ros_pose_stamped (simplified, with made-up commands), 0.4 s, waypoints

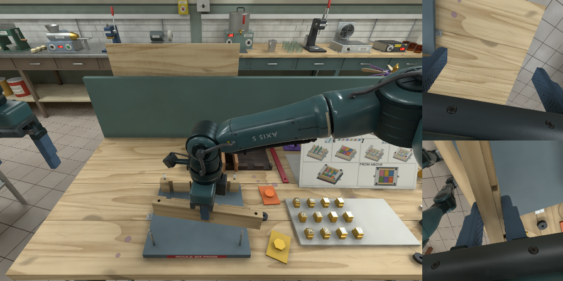R 425 11 153, 0 0 -100, 99 -15 0, 24. L 422 371 315, 1 0 -100, 0 100 0, 110. Base. Head 0 36. Camera 117 0 587, 81 0 -59, 0 -100 0
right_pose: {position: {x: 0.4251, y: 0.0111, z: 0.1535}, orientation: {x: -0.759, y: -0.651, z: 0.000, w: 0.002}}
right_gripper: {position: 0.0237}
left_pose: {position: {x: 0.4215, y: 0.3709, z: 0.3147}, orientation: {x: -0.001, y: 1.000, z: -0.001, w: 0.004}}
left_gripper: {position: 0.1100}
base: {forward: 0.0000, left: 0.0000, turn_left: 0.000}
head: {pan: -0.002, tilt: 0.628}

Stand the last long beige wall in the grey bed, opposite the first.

right_pose: {position: {x: 0.4094, y: 0.0371, z: 0.1404}, orientation: {x: -0.710, y: -0.704, z: -0.003, w: 0.003}}
right_gripper: {position: 0.0004}
left_pose: {position: {x: 0.4214, y: 0.3709, z: 0.3146}, orientation: {x: -0.001, y: 1.000, z: -0.001, w: 0.004}}
base: {forward: 0.0003, left: 0.0000, turn_left: 0.000}
